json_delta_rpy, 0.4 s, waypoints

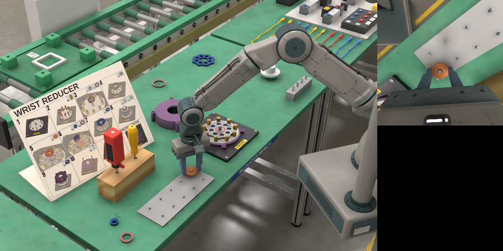R 252 553 25, 0 -1 -100, -9 100 -1, 41. Base. Camera -986 951 1152, 77 -24 -59, -30 -95 0

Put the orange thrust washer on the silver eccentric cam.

{"arm": {"position": {"x": 18.0, "y": -17.6, "z": 32.3}, "rotation": {"roll": 0.1, "pitch": 0.0, "yaw": 0.0}, "grip": 0.28}}
